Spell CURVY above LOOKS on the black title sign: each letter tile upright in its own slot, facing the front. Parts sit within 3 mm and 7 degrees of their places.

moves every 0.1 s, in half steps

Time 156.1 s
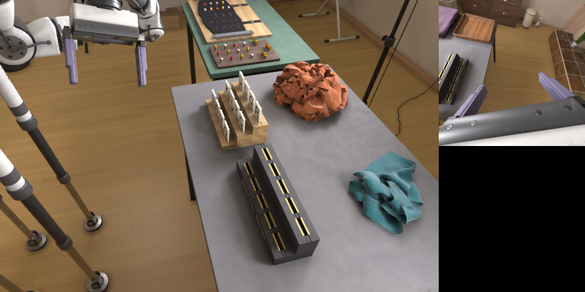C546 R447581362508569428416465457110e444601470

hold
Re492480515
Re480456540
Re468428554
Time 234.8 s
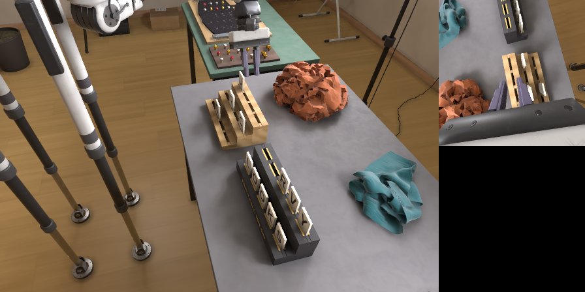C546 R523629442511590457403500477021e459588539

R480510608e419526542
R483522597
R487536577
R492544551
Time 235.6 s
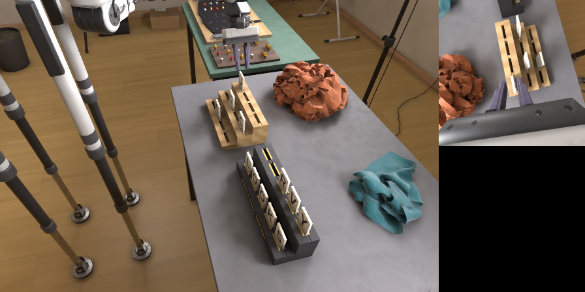C546 R518639468510590457403500477021e441597547

hold
hold
R500512500
R500526503
R500538503
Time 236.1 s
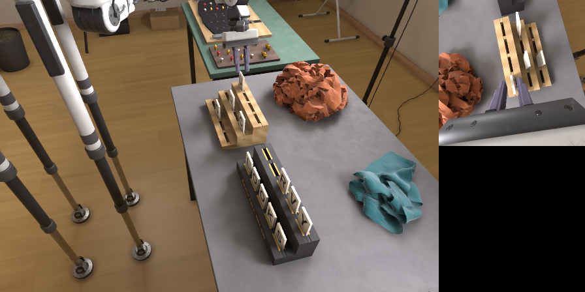C546 R518643468510590457403500477021e441598547

R499540501
R500534500
R500524500
R500514500
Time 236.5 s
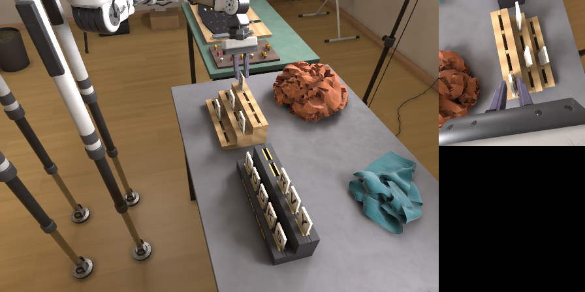C546 R518649468510590457403500477021e440602547

hold
hold
R500498500500500500478
hold
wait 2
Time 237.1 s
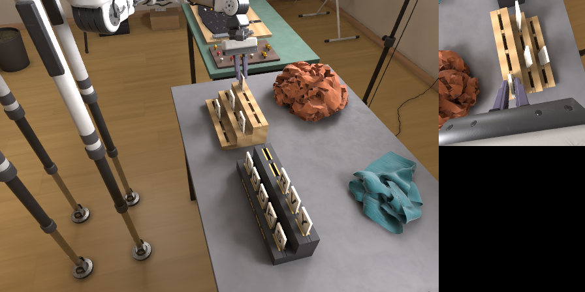C546 R518649468510590457403500477006e440602547

hold
hold
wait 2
R500486500
R501466499
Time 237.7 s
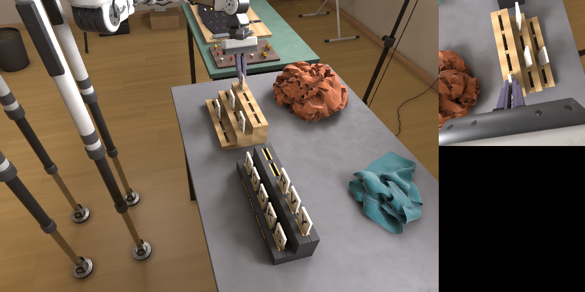C546 R518648468510590457403500477005e440602547

R502442490
R504428478503502500500
R508432449
R513446420503500500500
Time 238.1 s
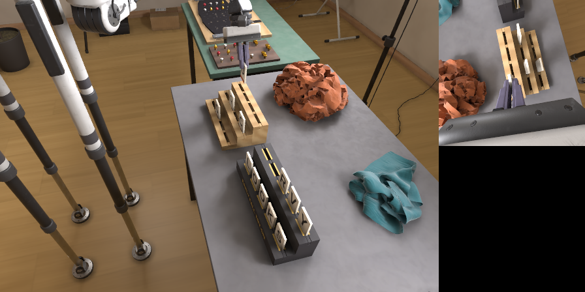C546 R519634461510590458403500478005e445594546

R517468400504500502500
R518484393
R520494389503500500500
R520498389503500500500
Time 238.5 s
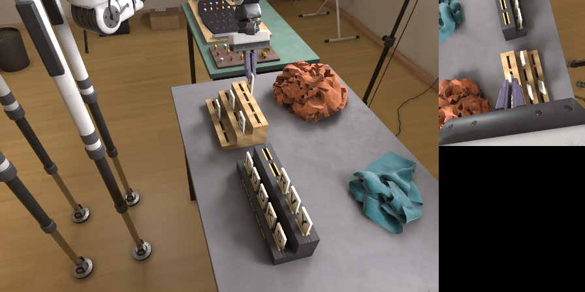C546 R523631442509591460403500477005e463587536

R518498390503500500500
R520498392503500500500
R520496392503498500500
R518496390504500499500
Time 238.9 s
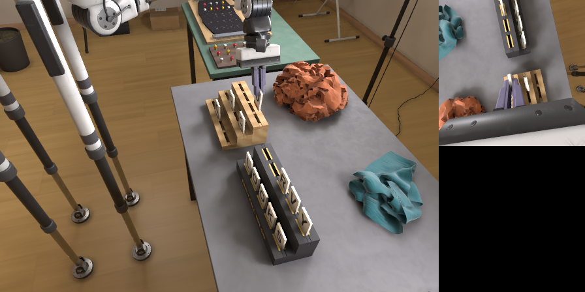C546 R527631417508593463403500477005e480583521

R518498390504500499500
R520498392503500500500
R520500392503498500500
R518504390503500500500
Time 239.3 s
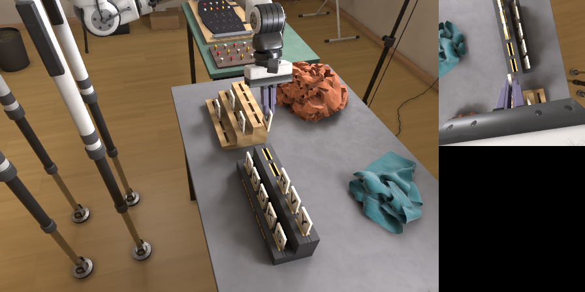C546 R531631395508594466403500477005e492580502

R517510392503500500500
R518516396503500500500
R516526411503500500500
R513536431
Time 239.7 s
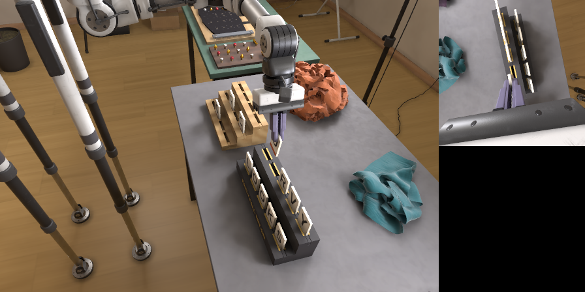C546 R534635375507595468403500477005e499580481

R509540459501500499500
R504534480
R502520496
hold
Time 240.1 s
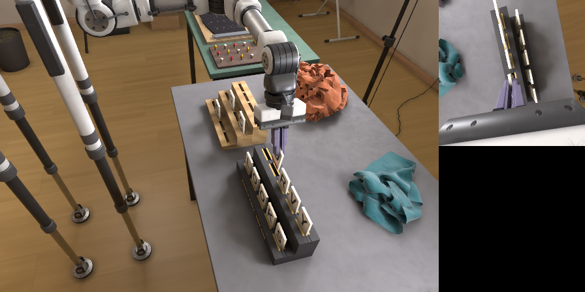C546 R535640371508595469403500477005e501583475

hold
hold
R499512499
R499526496
R500530492
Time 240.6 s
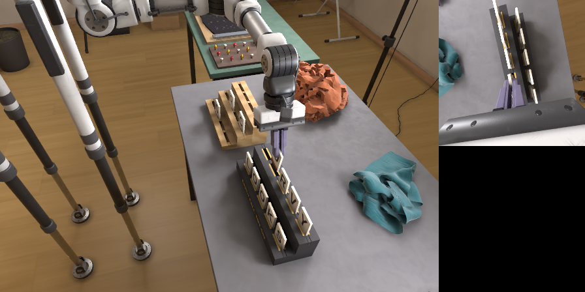C546 R535643371508595469403500477005e501584475

R502522490
R500516494493500498500
R500516503489500497500
R498518507483500497500
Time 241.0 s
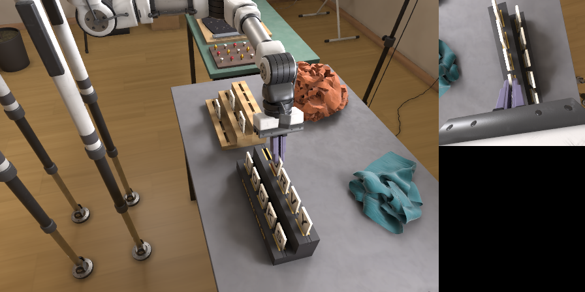C546 R535647370509593465403500477005e501587476

R497518508483500497500
R497512506487500498500
hold
hold
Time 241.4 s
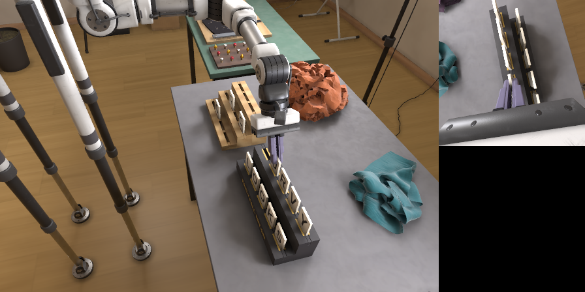C546 R535649372510590457403500477005e500591482

hold
R500502500500500500512
hold
hold
hold
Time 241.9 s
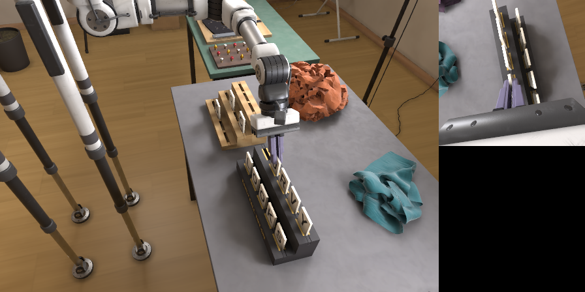C546 R535649372510590457403500477005e500591482

hold
hold
R500490500
R500476500
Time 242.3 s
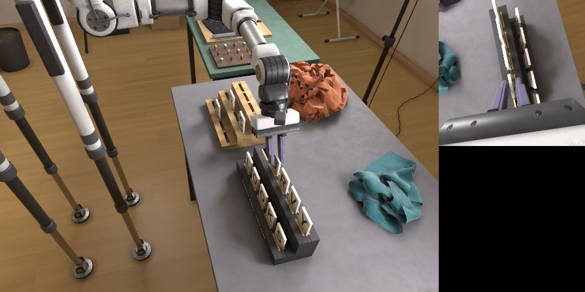C546 R535649372510590457403500477017e500591482

R495458510e498488510
R489442526
R481440553500500500505
R473452580
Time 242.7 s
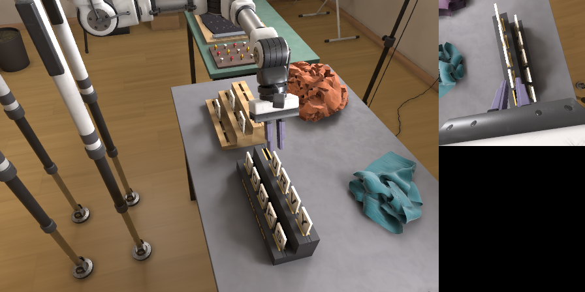C546 R532638377510590457403500477017e498587487

R467472596
R463488605
R462498606
R461502605
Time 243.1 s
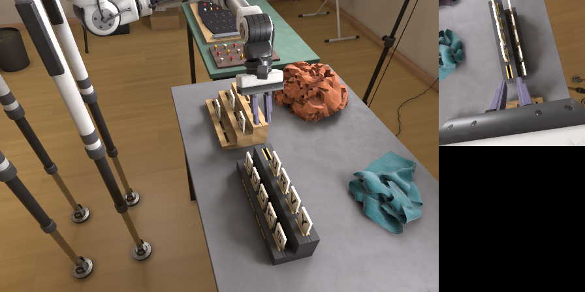C546 R525635397511590457403501477022e490585507

R462510603501502501500
R463520602
R467534591
R475546570
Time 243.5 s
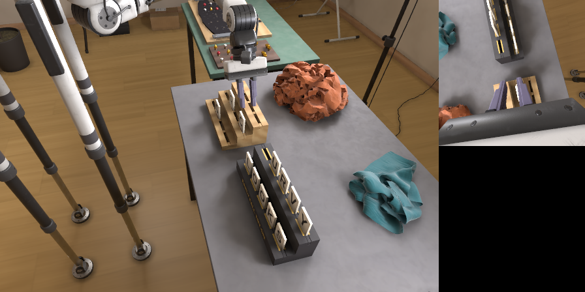C546 R518638417510590458403501478022e477587525

R483548543
R492542521
R497530506
hold
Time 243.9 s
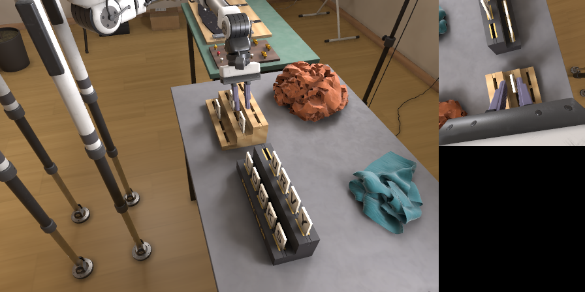C546 R516647423510590458403500478022e472592529

hold
hold
R501512499
R503526497
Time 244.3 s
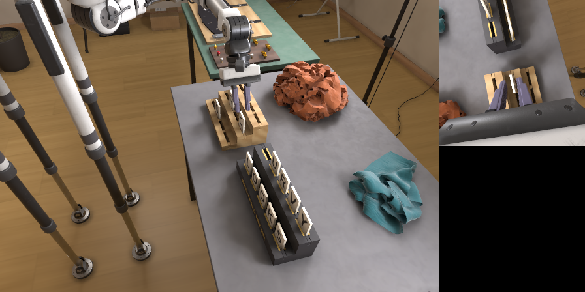C546 R516649423510590458403500478022e472592529

R503538497
R500540500
R500534500
R501524501
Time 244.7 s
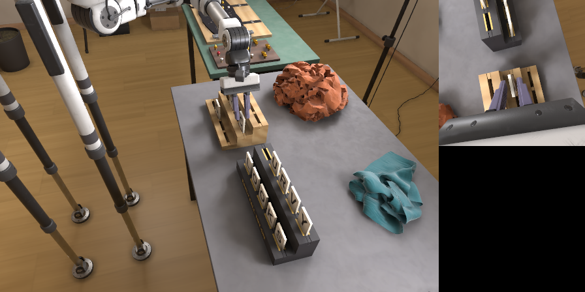C546 R516656422510590458403500478022e472596529

R501512501
hold
hold
R500500500500500500478
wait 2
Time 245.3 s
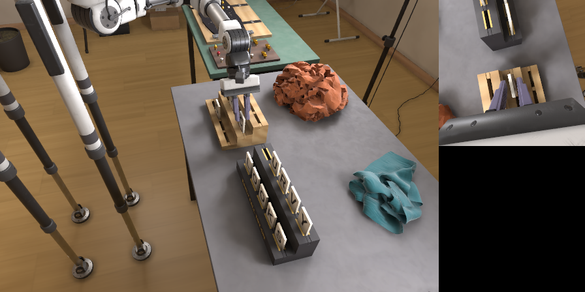C546 R516657423510590458403500478022e472597529

hold
hold
hold
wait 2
R500486500
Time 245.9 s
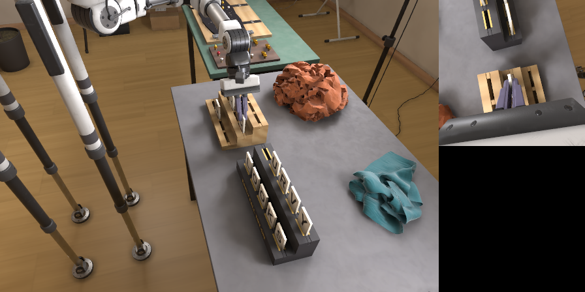C546 R516657423510590458403500478005e472597529

R500468497
R503450492
R508440479501500501500
R520440454504500502500
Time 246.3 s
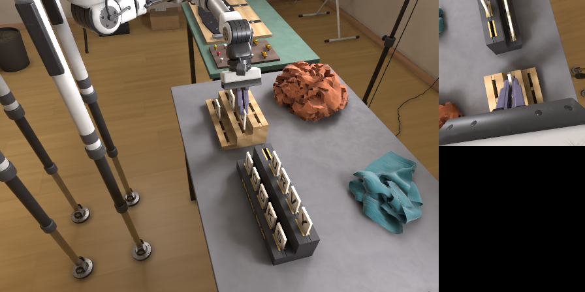C546 R517648421510590458403500477005e474592527

R530446429507500502500
R536456412510500502500
R539464407510500502500
R539472404508500500500
